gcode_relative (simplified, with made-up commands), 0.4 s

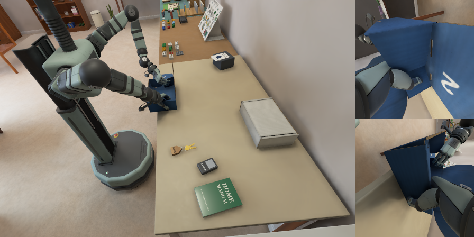R 482 -119 805, 51 -12 -85, 7 99 -10, 21, tips 14 34 101, 17 68 106, 3 66 105, -11 68 102. L 488 108 813, 79 4 -61, -3 100 3, 0, tips 14 -35 104, 19 -45 106, 3 -43 104, -10 -42 100. Base. Camera 549 -844 1462, -2 69 -72, 99 -7 -9

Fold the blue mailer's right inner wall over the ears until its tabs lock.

T1 G91 G1 X0.0 Y0.4 Z1.3 A2.3 B-0.1 C1.4 S0.0
T1 M100 (thumb) -0.7 3.3 -1.0
T1 M100 (index) 0.5 -4.9 -1.6
T1 M100 (middle) 0.5 -5.7 -0.4
T1 M100 (ring) 0.0 -6.3 -1.1
T2 M100 (thumb) -0.9 0.7 0.8
T2 M100 (middle) 0.1 4.6 -3.7
